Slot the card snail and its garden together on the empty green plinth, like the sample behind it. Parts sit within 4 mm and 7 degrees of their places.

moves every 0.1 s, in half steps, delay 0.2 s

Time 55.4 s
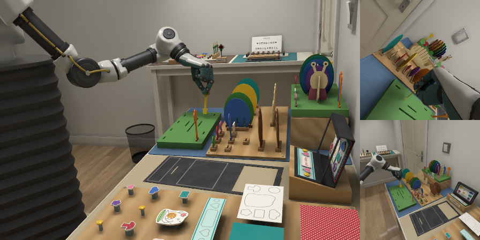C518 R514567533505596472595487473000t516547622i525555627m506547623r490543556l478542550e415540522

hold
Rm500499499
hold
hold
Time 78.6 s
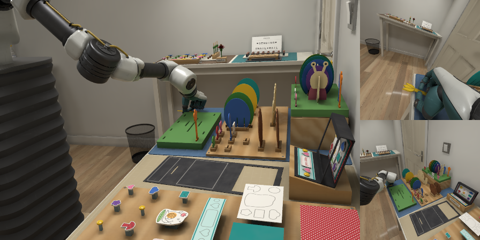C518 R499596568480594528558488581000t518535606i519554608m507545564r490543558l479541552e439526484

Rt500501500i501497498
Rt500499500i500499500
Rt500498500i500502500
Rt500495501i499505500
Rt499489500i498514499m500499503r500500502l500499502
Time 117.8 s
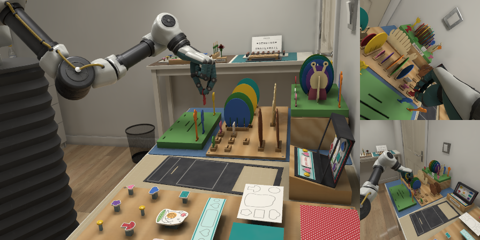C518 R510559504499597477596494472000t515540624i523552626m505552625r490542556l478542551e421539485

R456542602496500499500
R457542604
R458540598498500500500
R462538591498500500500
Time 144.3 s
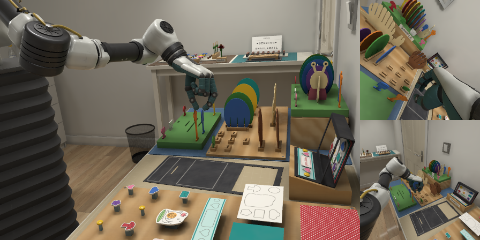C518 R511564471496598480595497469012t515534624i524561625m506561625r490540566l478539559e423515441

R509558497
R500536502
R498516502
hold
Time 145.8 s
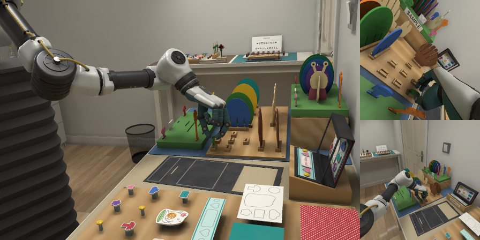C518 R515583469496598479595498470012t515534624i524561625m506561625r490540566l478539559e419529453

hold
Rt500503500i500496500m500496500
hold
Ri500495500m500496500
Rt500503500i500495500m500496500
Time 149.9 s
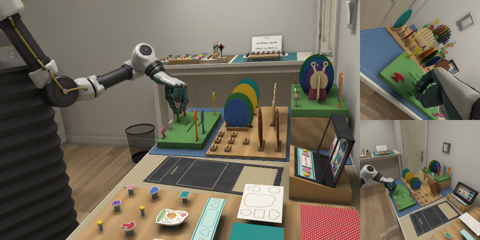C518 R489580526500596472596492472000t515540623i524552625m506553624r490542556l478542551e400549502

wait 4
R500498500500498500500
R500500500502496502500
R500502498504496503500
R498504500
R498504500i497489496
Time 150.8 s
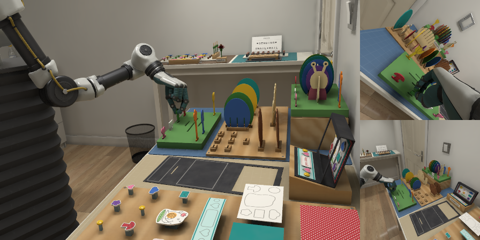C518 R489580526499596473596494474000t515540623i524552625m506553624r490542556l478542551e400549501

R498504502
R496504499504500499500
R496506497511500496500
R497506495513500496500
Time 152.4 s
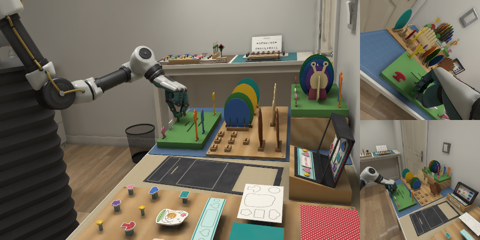C518 R489583526501598480596494474000t515540623i524552625m506552624r490542556l478542551e399550497

R496504501
R498508502
R498512500
R498512500
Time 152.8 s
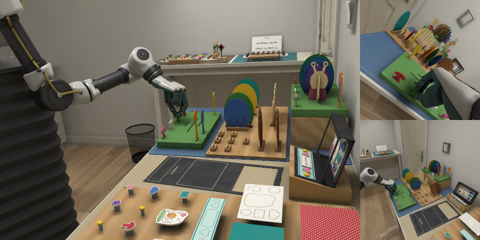C518 R489583526504598482596491473000t515540623i524552625m507552625r490542556l478542551e397550497

R498514500
hold
hold
hold
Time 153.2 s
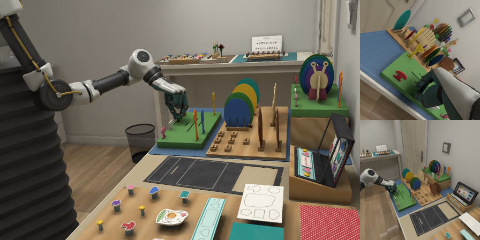C518 R489585526504598482596491473000t515540623i524552625m507552625r490542556l478542551e397551496

hold
hold
R498498502500500500500
hold
hold
hold
R498496502
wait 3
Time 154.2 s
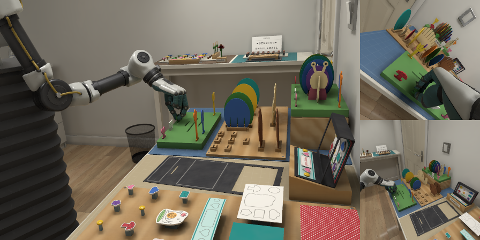C518 R489585526504598482596491473000t515540623i524552625m507552625r490542556l478542551e397551497

Rt502513495i498492496m499495498
Rt501504499i499498499m500499499
Rt500499500i500501500m500501500
Rt500497500i500503500m500503500
Rt500495500i500506500m500506500
Rt500494500i500508500m500507500r500498503l500499501
Rt500497500i500505500m500504500r500498506l501498505
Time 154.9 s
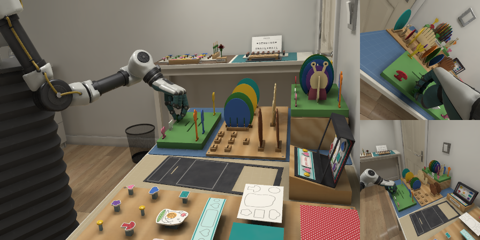C518 R489585526504598482596491473005t515536624i524556625m506556625r490542556l478542551e397551497

Rr500499505l500498504
R498494500l500500504
R498480500t500500501r500500502l501499504
R496462499l501499504
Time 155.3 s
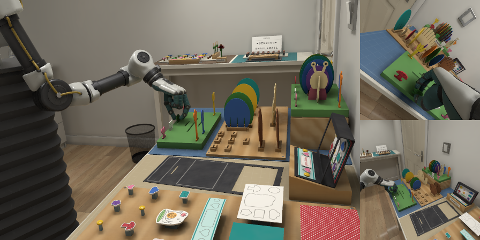C518 R489585526504598482596491473012t515533624i524561625m506560625r490541562l478540555e397551497

R498440500r500500502
R498426500r500500502
R498420500r500500502
R498428500r500500502
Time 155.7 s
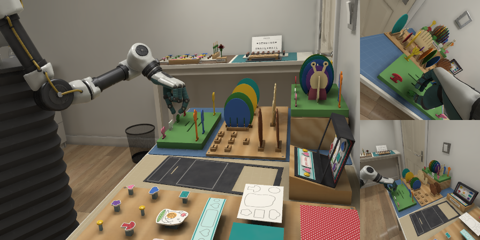C518 R489575526504598482596491473012t515533625i524561625m506560625r490540564l479539559e399550497

R498454500
R498480502
hold
hold
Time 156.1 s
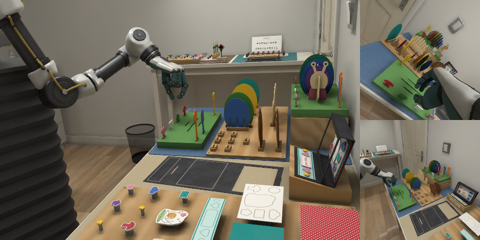C518 R489566525504598482596491473012t515533625i524561625m506560625r490540566l479539559e402549498

hold
B502501498
B507503493
B514506485
B521509476
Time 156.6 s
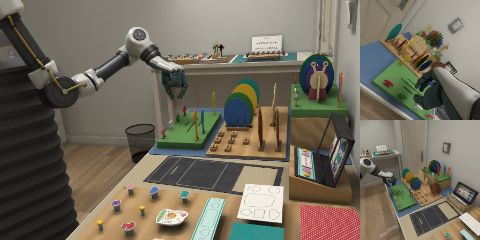C518 R489566525504598482596491473012t515533625i524561625m506560625r490540566l479539559e402549498

B527512469
B533515463
B539517457
B544518452
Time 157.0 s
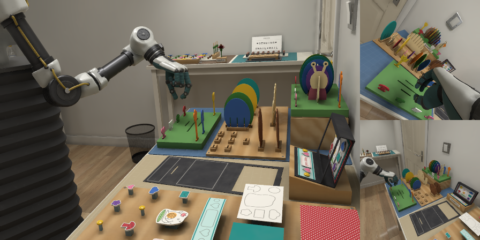C518 R493566523503598482593491465012t515533625i524561625m506560625r490540566l479539559e404549504

B547520448
B549520445
B551521443
B553521441
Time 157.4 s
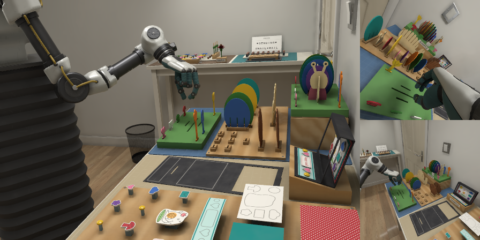C518 R501566520500598481587491451012t515533625i524561625m506560625r490540566l479539559e410549513

B553522441
B552521442
B550521445
B546519450
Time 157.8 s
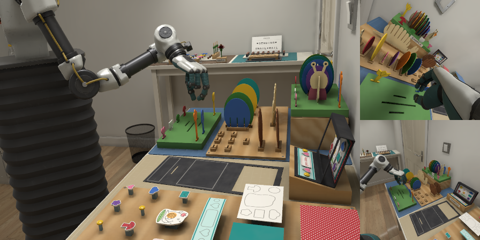C518 R508566513497598482577491437012t515533625i524561625m506560625r490540566l479539559e417549523

B543518453
B538515458
B532513464
B525511472
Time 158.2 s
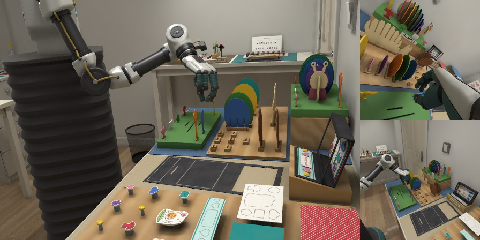C518 R514566508494598482568491427012t515533625i524561625m506560625r490540566l479539559e425549529

B518509479
B511506487
B505502494
hold
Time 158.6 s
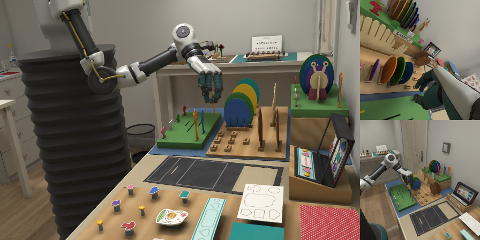C518 R516566505493598483563491423012t515533625i524561625m506560625r490540566l479539559e428549532

hold
hold
hold
hold
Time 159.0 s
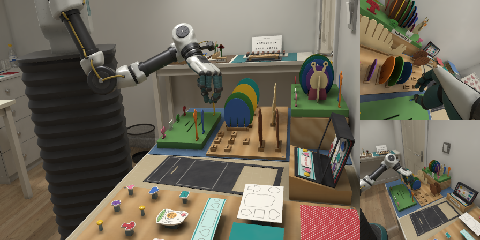C518 R516566504493598483563491423012t515533625i524561625m506560625r490540566l479539559e429549532

hold
hold
hold
R513492482500492500500
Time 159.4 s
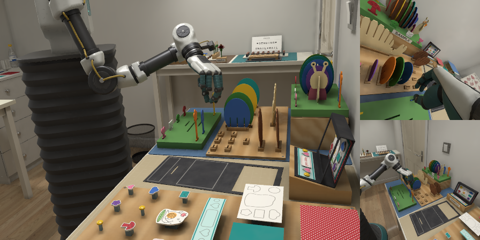C518 R516566505493598483563491423012t515533625i524561625m506560625r490540566l479539559e429549533

R531486461502482498500
R550480438502470498500
R558480425504464499500
R563476418504462499500
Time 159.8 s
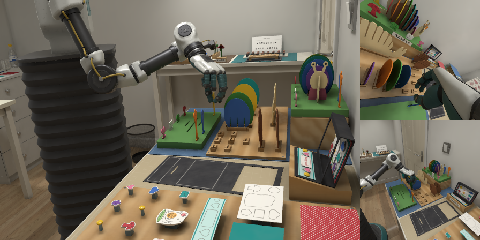C518 R522565498495598483571492430012t515533625i524561625m506560625r490540566l479539559e431546524

R563474418505462497500
R563474418503462496500
R563476420503462496500
R560476423503464496500
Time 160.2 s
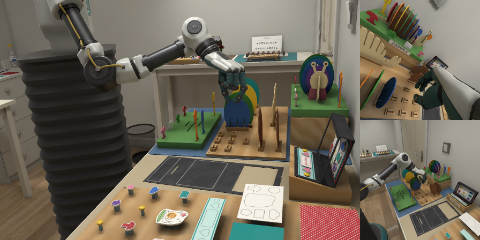C518 R534561482500599485586493449012t515533625i524561625m506560625r490540566l479539559e436537507

R552480434503468496500
R537494452502476498500
R521506471500486498500
R510510490500494498500
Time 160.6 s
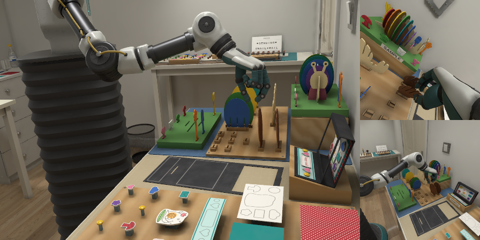C518 R544558468503599488595493468012t515533625i524561625m506560625r490540566l479539559e443528499

R503504496
R500500502500498500500
R498498502
hold
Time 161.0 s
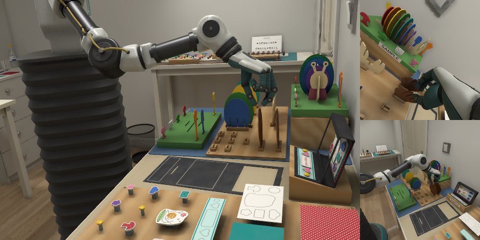C518 R546560467504599488596493471012t515533625i524561625m506560625r490540566l479539559e444527499

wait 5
R495494503
hold
hold
hold
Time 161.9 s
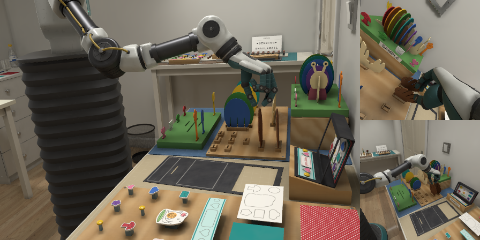C518 R546560467504599488596493472012t515533625i524561625m506560625r490540566l479539559e444527499

R498512500500502498500
R500526500
R498536502500502498500
R500530502
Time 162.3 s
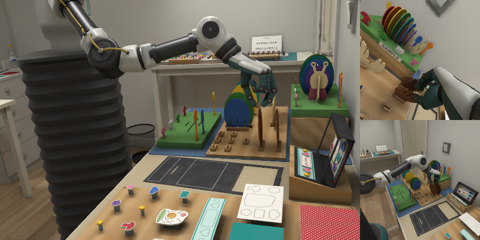C518 R546563466505599488595492471012t515533625i524561625m506560625r490540566l479539559e443528499

R498518502
hold
hold
Rt500506500i500495500m500496501
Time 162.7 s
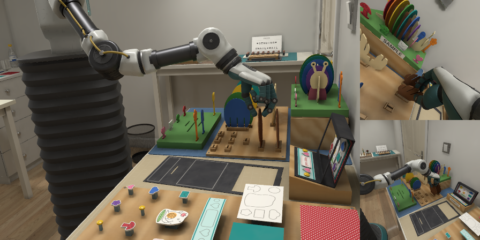C518 R546568466505599488595492471012t515533625i524561625m506560625r490540566l479539559e443529501

hold
Rt500506500i500495500m500495500
Rt500505500i500495500m500494500
Rt500505500i500495500m500494500
Rt500506498i499498499m500498499
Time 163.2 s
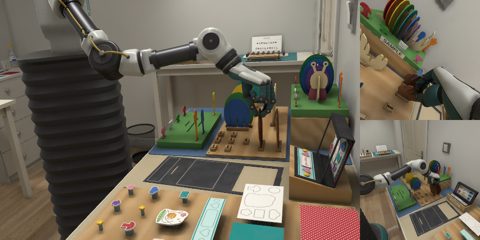C518 R546568466505599488595492471001t515539625i524555625m506555626r490540566l479539559e443529501

Rt501515494i498495497m499496496r500500498l500501498
Rt502523490i497492496m499492494r500500497l501500497
Rt503523490i498490496m499489494r500500497l501501497
Ri498489495r500500497l501501498
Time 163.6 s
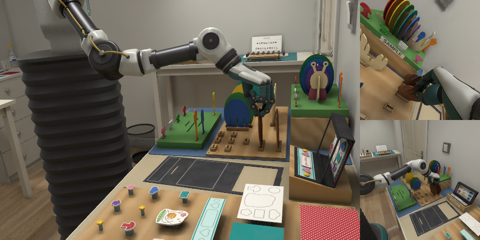C518 R546567466505599488595492471000t515542624i524554625m506554625r490540565l478539558e443529501

R497480504r500500497l501500498
R496454501r500500497l500500498
R490426508r500500497l500500498
R480406523
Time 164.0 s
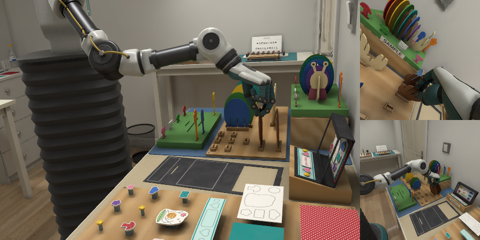C518 R546566467505599488595492471000t515542624i524554625m507554625r490540561l479540555e443528500

R461410548498500502500i497490496r500501497l500501498
R445432569
R432460587498500502500
R426476595498500502500r500501499l500501499
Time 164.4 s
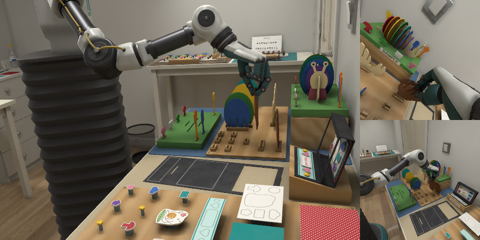C518 R541550472505599487595491471000t515542624i524554625m507554625r490541558l478541552e438527495

R426484597497500504500
R425488601497498504500
R425488601497498504500r500501499
R426490599497500504500
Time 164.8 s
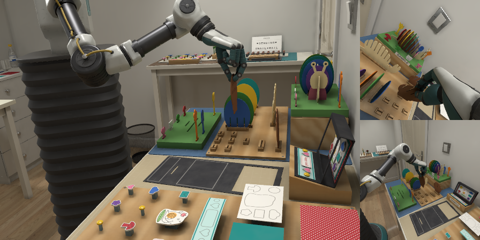C518 R528546489504599485595491471000t515542624i523554625m507554625r490542557l478542551e429534497

R428502597497500504500
R431524591497500504500
R441548579
R460570554498500502500
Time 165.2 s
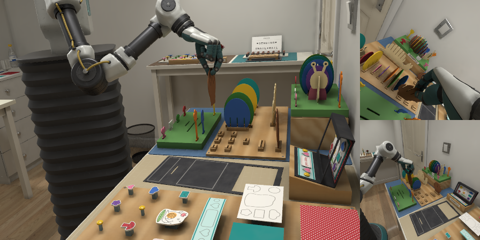C518 R514545508503598483596492471000t515542624i523554625m507554625r490542556l478542551e424546514

R478574531
R492564513
R497540504
R500520502
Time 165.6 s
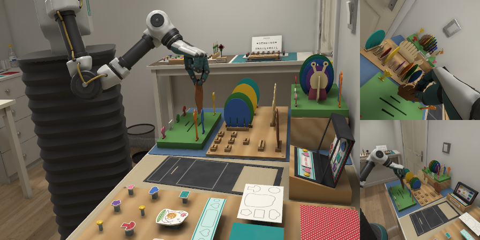C518 R507558517502598482596492472000t515542624i523554625m507554625r490542556l478542551e414552528

R500506502
hold
hold
hold
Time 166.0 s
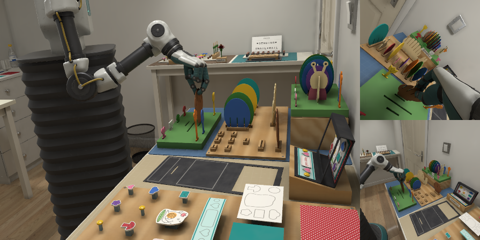C518 R507562517502598482596492472000t515542624i523554625m507554625r490542556l478542551e412552528

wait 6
R501498504
hold
hold
hold
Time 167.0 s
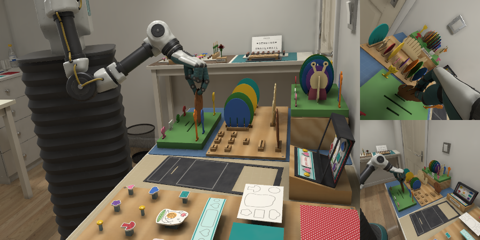C518 R507562517502598482596493472000t515542624i523554625m507554625r490542556l478542551e412552529

R500498502
R500500502502500502500
R499502504
R499504504502500502500
R499508504
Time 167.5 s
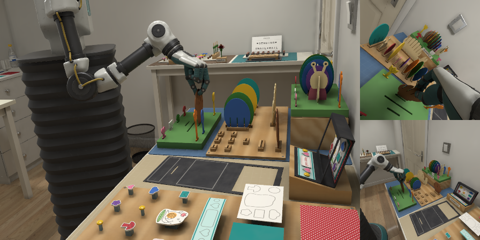C518 R507563517501598483596494472000t515542624i523554625m507554625r490542556l478542551e412552528

R500508502
R500508502
R498506498504500499500
R497506495509500497500
